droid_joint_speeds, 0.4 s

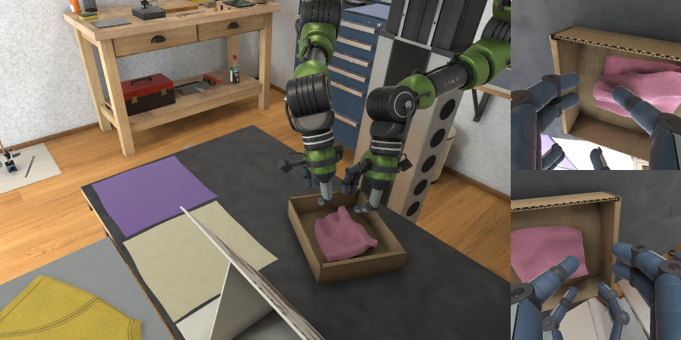R joints -48 18 68 19 -68 155, 370 168 108, -25 -21 -95, -26 -93 27, 35, tips 0 -27 146, 12 25 147, -12 25 147. L joints -4 -32 112 -24 -67 -92, 286 205 76, 9 -31 -95, 31 91 -27, 34, tips 0 26 146, 12 -25 147, -12 -25 147. Torso joints 820. Base. Camera 826 645 617, -43 -70 -58, -86 51 1

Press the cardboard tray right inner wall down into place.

[-0.02, 0.01, -0.14, 0.00, 0.14, 0.04, 0.72, 0.000, 0.000, 0.000, 0.000, 0.000, 0.000, 0.000, 0.000, 0.000, 0.00, -0.01, -0.05, -0.01, 0.07, 0.03, 0.73, 0.000, 0.000, 0.000, 0.000, 0.000, 0.000, 0.000, 0.000, 0.000, 0.000, 0.000, 0.000, 0.000]
